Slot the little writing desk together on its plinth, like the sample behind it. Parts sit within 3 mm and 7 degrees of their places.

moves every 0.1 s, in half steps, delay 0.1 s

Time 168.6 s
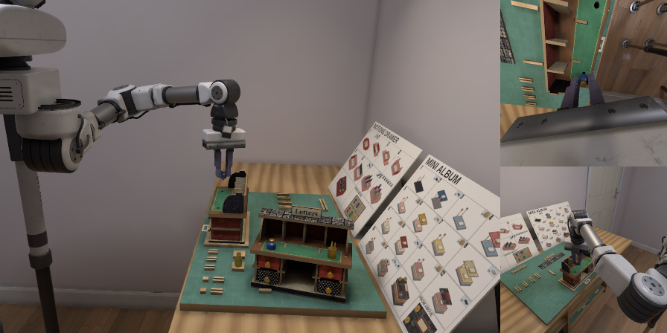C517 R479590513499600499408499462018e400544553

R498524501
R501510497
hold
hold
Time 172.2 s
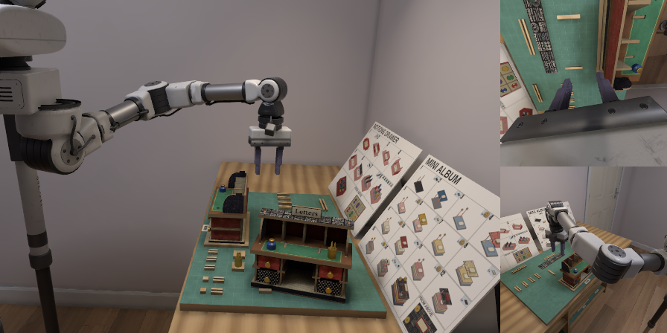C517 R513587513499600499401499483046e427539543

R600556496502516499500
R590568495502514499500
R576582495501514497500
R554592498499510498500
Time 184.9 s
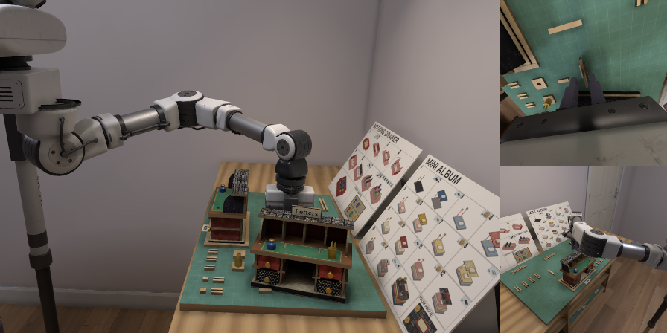C517 R521612464499600500600501500021e454543522

hold
hold
R500500500
R500502500
R500512500
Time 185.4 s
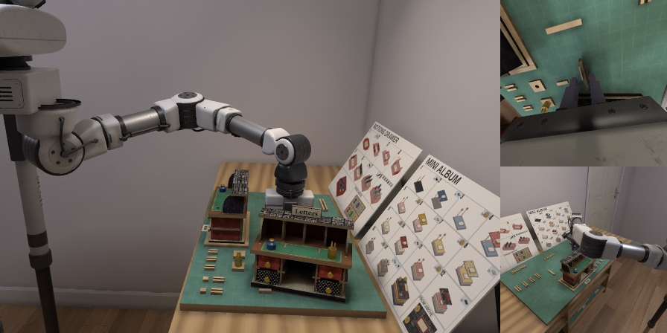C517 R521614464500600500600500499021e454544522

R500522500
R500526500502500499500
R500524500
R500516500
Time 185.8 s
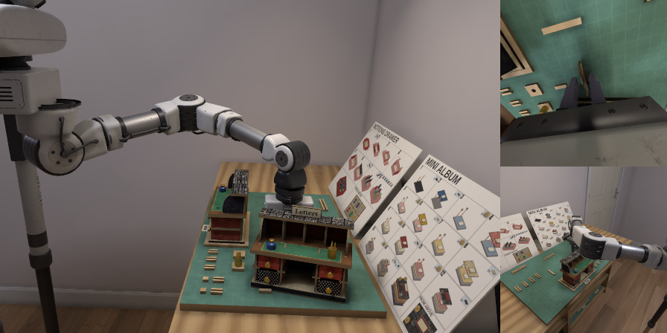C517 R521618464500600501600500499021e454546522

hold
hold
R500498500500500500479
hold
R500500500
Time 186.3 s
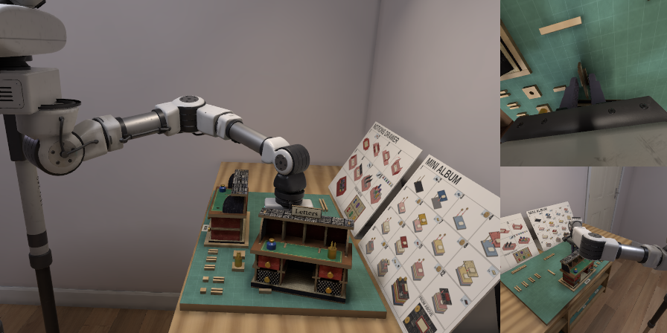C517 R521619464500600501600500499021e454546522

hold
hold
hold
R500498500
R500488500
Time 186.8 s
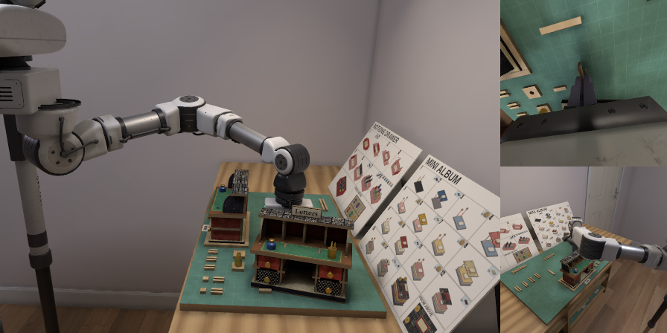C517 R521619464500600501600500499003e454546522

R499472503
R494446509
R488424515
R477412527499500503500
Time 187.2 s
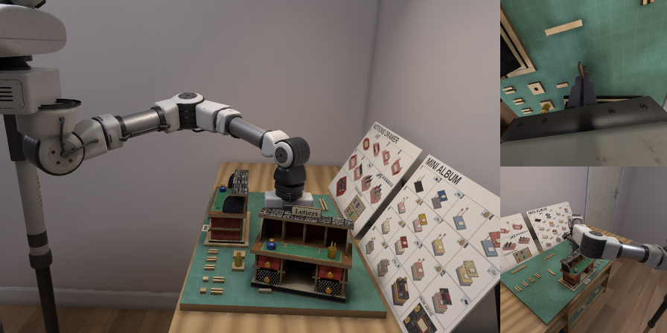C517 R521613464500600501600500499003e453543523

R467410541499500506500e463462527
R458416552500500507500e453466534
R450426562500498507500
R444434568500500507500
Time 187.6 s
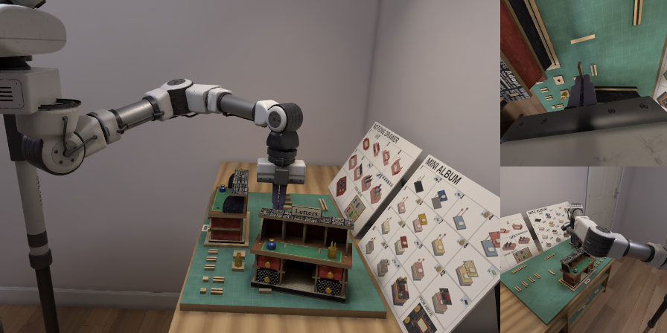C517 R514595472498600500600502499003e445535528

R442440572500500507500
R440444573501500509500
R442450572501500509500
R443474566500500507500
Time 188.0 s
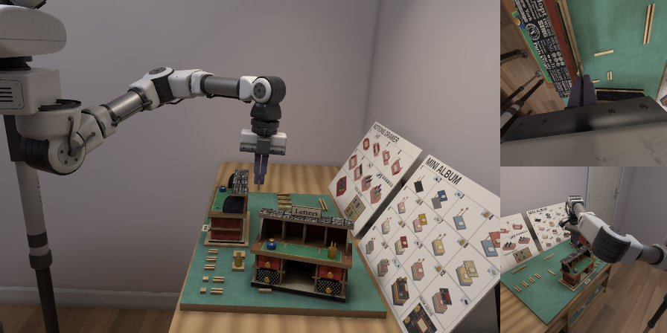C517 R502581487493600500600507500003e431528536

R452500558500500507500
R471520536
R490526514
R498518501
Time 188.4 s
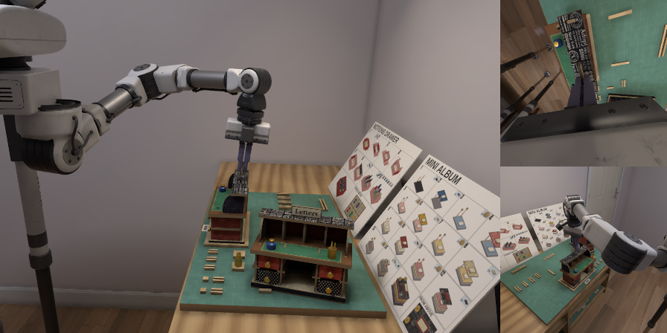C517 R492580498489599500599511500003e420527542

hold
hold
hold
R502506499502500499500
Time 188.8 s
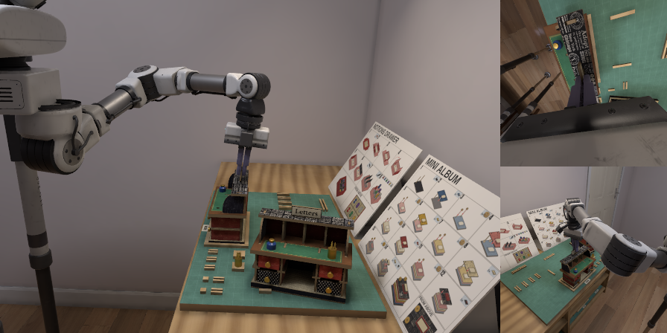C517 R492582499489599500599511500003e420528542

R502508499501500497500
R502508499
R503504501
R504502499
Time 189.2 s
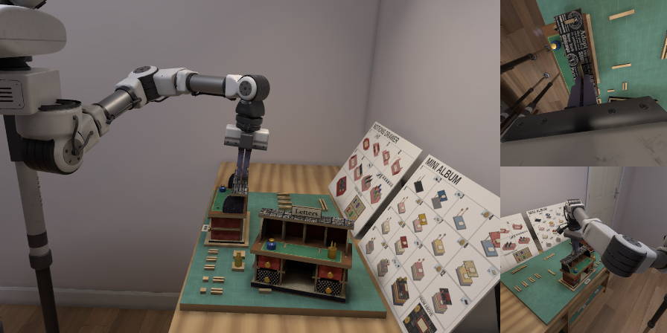C517 R492583498490599500599510500003e420529543

R504502499502500499500
R500502500502500492500
R496504501500500486500e472508516
R496504501499500484500
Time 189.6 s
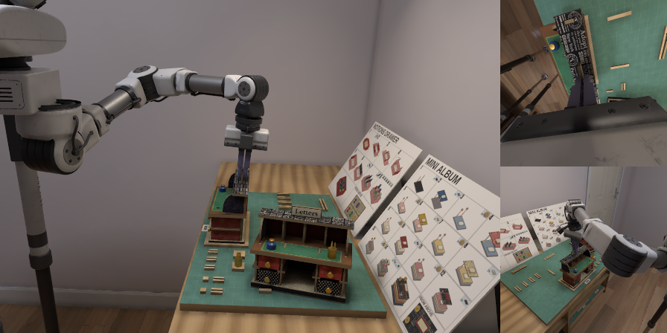C517 R493583498493600501600507500003e420528543

R497506499500500488500
R497506499
R498508501
hold
